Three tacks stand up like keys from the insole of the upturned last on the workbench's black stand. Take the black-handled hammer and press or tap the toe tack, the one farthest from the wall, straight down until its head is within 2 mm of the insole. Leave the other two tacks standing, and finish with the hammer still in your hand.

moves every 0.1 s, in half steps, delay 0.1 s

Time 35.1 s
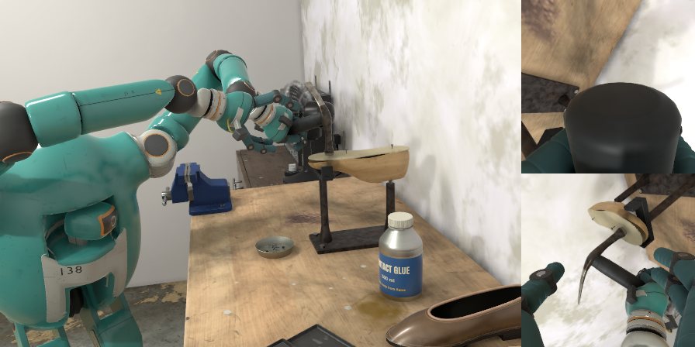C515 R505544510582540541447579531092t500445645i512554647m488554647e396526444 L526562557570565532541428557000t500478604i512531562m488531565e467518612

L498484500500500500500
L467666543558504524500e541514474
L485598524532502514500e520508487
L521392473464498485500e476496517
L528350466455498482500t500496495e480498517
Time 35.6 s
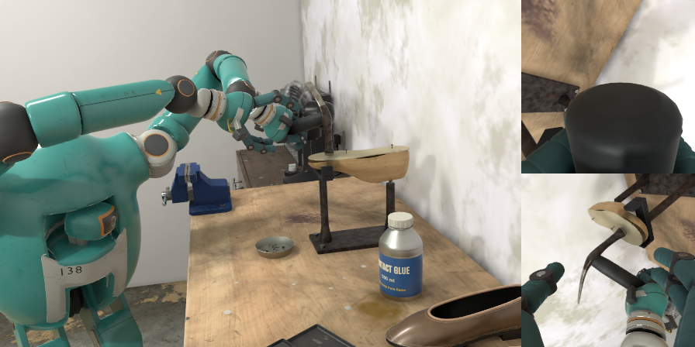C515 R505544510582540541446579531092t500445645i512554647m488554647e396526444 L526560557570564530540429558000t500478604i512531561m488531565e467518612

L493506505507500505500t500496496
L467672543558502526500
L487582520528502512500
L524376468459500483500
L526360468457498484500t500495494
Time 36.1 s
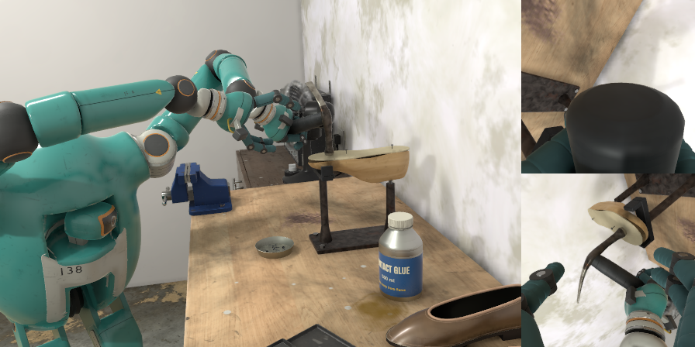C515 R505544510582540541447579531092t500445645i512554647m488554647e396526444 L526559557571565529540430559000t500478604i512531561m488531565e467518612

L489528512513500506500t500496495
L465674543560502526500e545514472
L490560515521502509500e513506492
L527360464453498482500t500496496e473496522
L524370470461498483500t500495494e484498516
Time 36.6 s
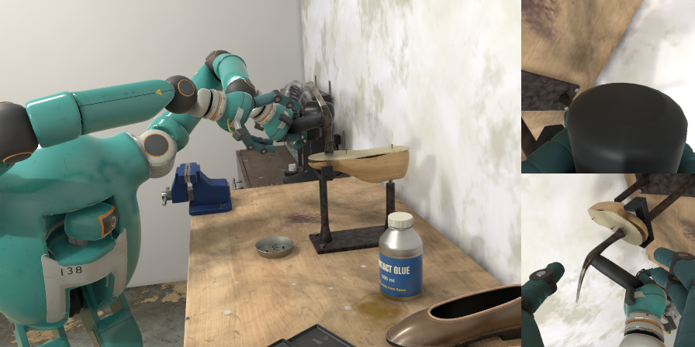C515 R505544510582540541447579531092t500445645i512554647m488554647e396526444 L527558556571565528539430560000t500478604i512531561m488531565e467518612

L484550516521502509500t500496495
L466674545560504526500t500496496
L493540511513500506500
L527348462451496480500
L523384473466498486500
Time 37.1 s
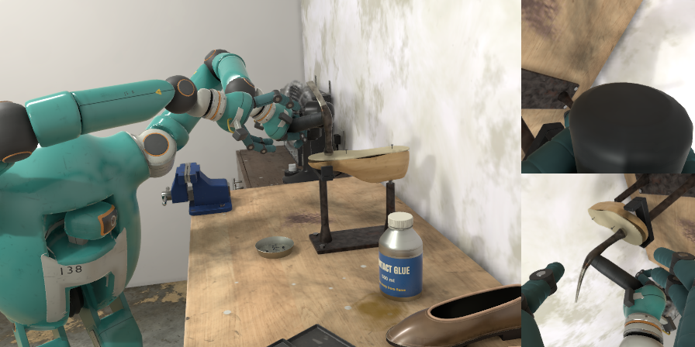C515 R505544510582540541447579531092t500445645i512554647m488554647e396526444 L527556556572564528538431561000t500478604i512531560m488531564e466518612

L483572521528502514500
L467670543558504526500
L497518506506500503500e504504499
L527342462449498479500e475502524
L519398477472498488500
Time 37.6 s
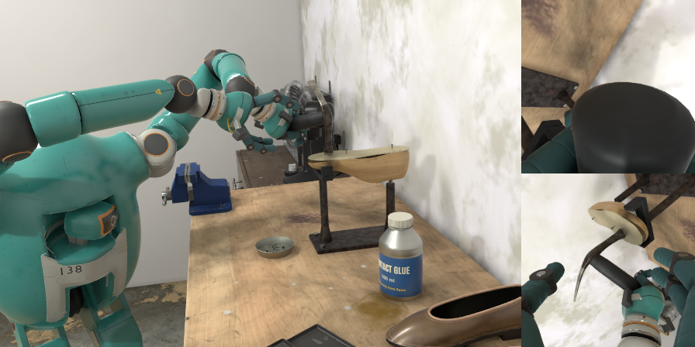C515 R505544510582540541447579531092t500445645i512554647m488554647e396526444 L527555556572564527538431562000t500478605i512531560m488531564e466518613

L479592525534502516500
L469666541556504525500
L502496500500500500500
L529338460447496481500
L516414482476498489500
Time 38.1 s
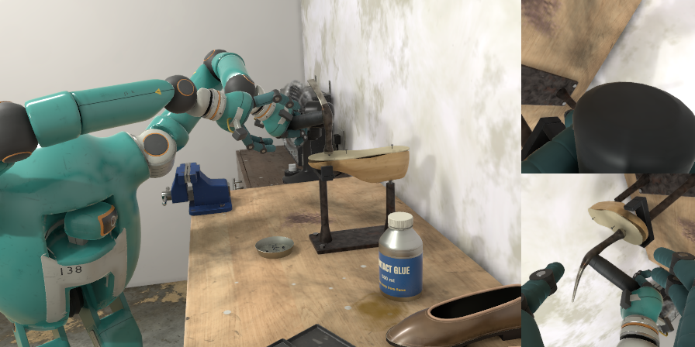C515 R505543510582540541447579531092t500445645i512554647m488554647e396526444 L527554555572564527538432563000t500478605i512531560m488531564e466518612

L476612531539502519500
L471656540552504523500
L505478495494500497500e495502507
L529338460449498481500e479502523
L512432486483498492500
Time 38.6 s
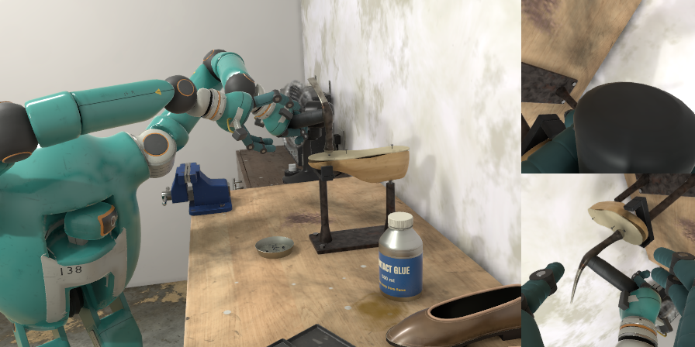C515 R505543510582540541447579531092t500445645i512554647m488554647e396526444 L527554555572564526538432563000t500478605i512531560m488531564e466518613

L474628534545502520500
L475646536549504522500
L509454489485500494500
L527340462449496483500
L507454493491498495500
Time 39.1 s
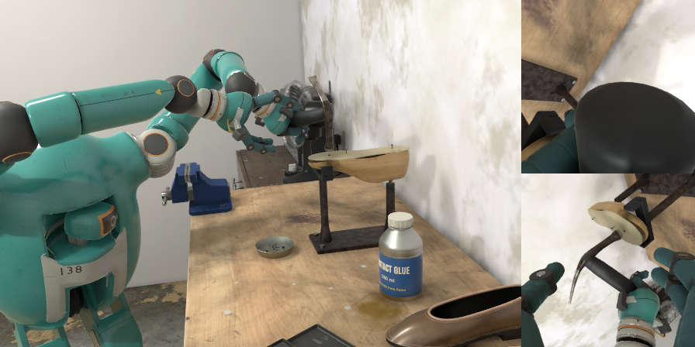C515 R505543510582540541447579531092t500445645i512554647m488554647e396526444 L527553555572564526537433564000t500478605i512531559m488531564e466517613

L471640538549502522500e534510479
L481608527536504515500
L507460491487500496500
L510428487479498495500
L505458491
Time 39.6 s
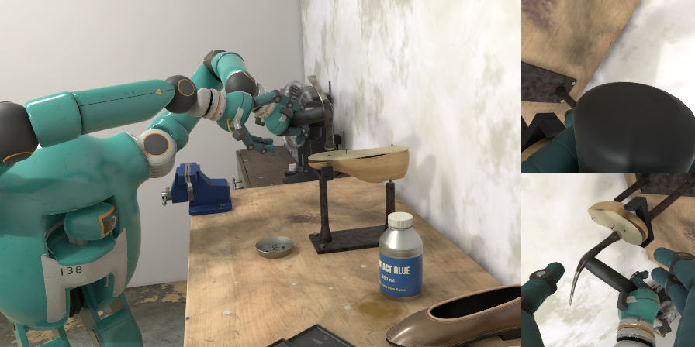C515 R505543510582540541447579531092t500445645i512554647m488554647e396526444 L525560558570565531541429557000t500478605i512531559m488531564e466518612

L501490496
hold
L500494500498500498500
L503472494489500495500
L508446485479500493500
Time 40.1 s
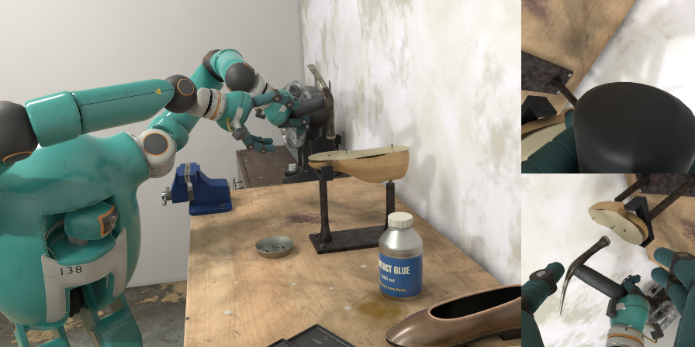C515 R505543510582540541447579531092t500445645i512554647m488554647e396526444 L526557557571564529540430559000t500478605i512531559m488531564e466518612

L513428480473498492500
L512438482475498491500
L491552511513500508500
L464688547560502528500
L473642536547502522500
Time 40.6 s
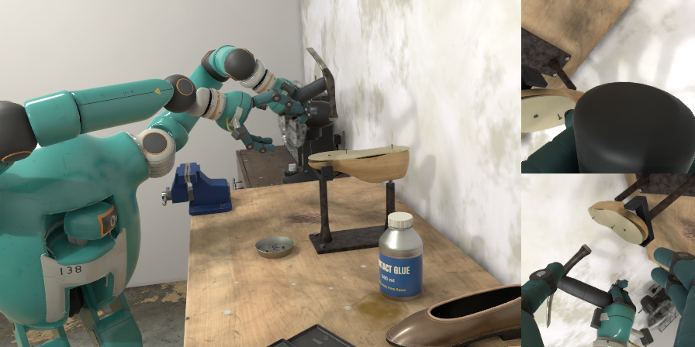C515 R505543510582540541447579531092t500445645i512554647m488554647e396526444 L525565558567566534543428554000t500478605i512531559m488531564e468518611

L512436482479500491500
L529344462449498481500e479502521
L502480500498500500500
L471642538550502524500
L487580520528502512500
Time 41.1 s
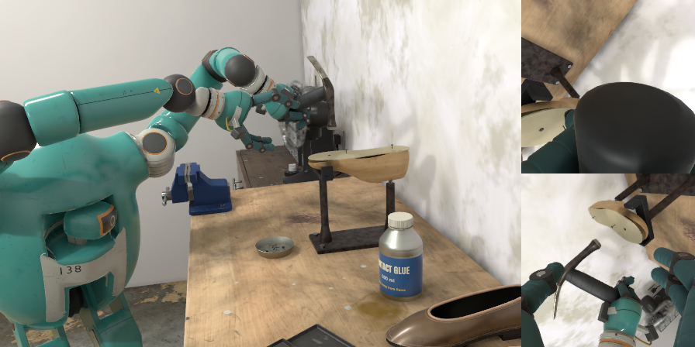C515 R505543510582540541447579531092t500445645i512554647m488554647e396526444 L524567559567566535544427553000t500478605i512531559m488531564e469519611

L510438485481500491500
L510424485477498491500
L503464494
hold
hold
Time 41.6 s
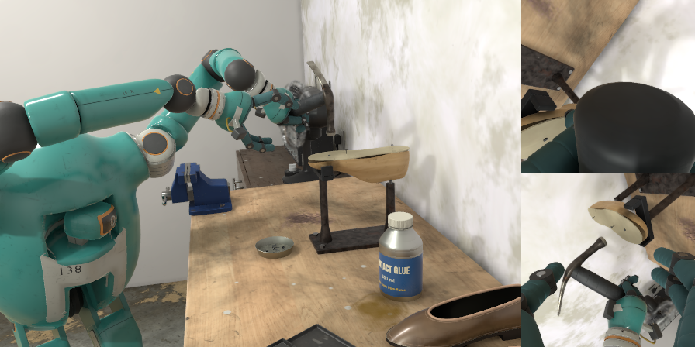C515 R505543510582540541447579531092t500445645i512554647m488554647e396526444 L526558556570566529540431560000t500478605i512531559m488531564e466518612

hold
hold
hold
hold
hold
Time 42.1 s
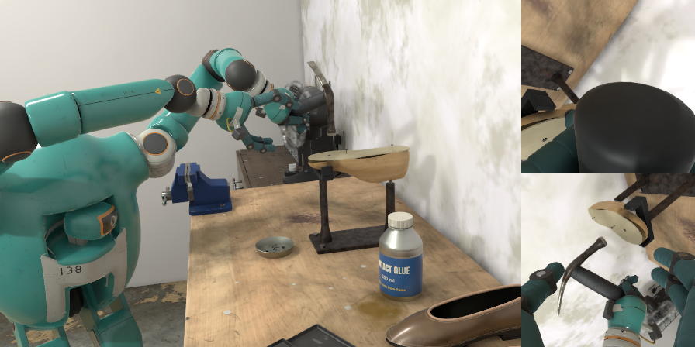C515 R505543510582540541447579531092t500445645i512554647m488554647e396526444 L526558557570566529540431560000t500478605i512531559m488531564e466518612

hold
hold
hold
hold
hold
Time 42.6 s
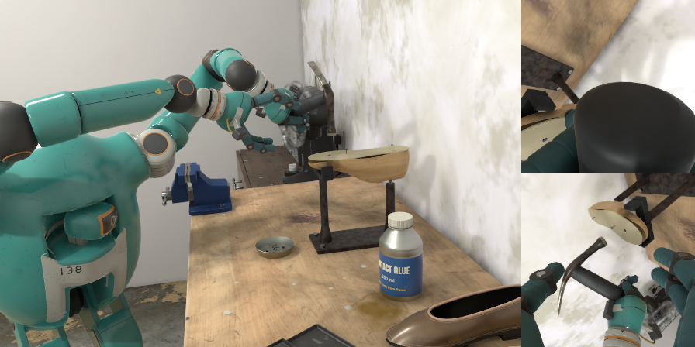C515 R505543510582540541447579531092t500445645i512554647m488554647e396526444 L526558557570566529540431560000t500478605i512531559m488531564e466518612

hold
hold
hold
hold
hold
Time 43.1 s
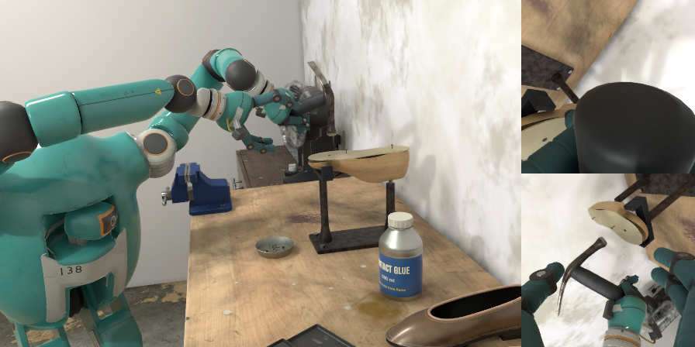C515 R505543510582540541447579531092t500445645i512554647m488554647e396526444 L526558557570566529540431560000t500478605i512531559m488531564e466518612

done
